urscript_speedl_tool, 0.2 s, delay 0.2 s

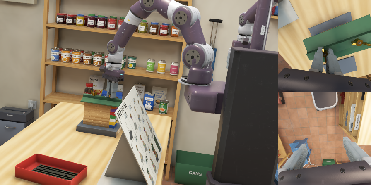R 505 254 1747, 0 100 0, -100 0 1, 94. L -84 431 1671, -1 100 0, -75 0 66, 14. Base. Camera 611, 2 24 97, 99 -10 0

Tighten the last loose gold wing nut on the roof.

speedl(in_tool([0.000, 0.000, 0.000, 0.00, 0.00, 0.00]), a=5) # right
rq_move(0) # right
speedl(in_tool([0.001, 0.000, -0.002, -0.03, 0.00, 0.00]), a=5) # left
rq_move(108) # left
set_base([0.000, 0.000, 0.00])
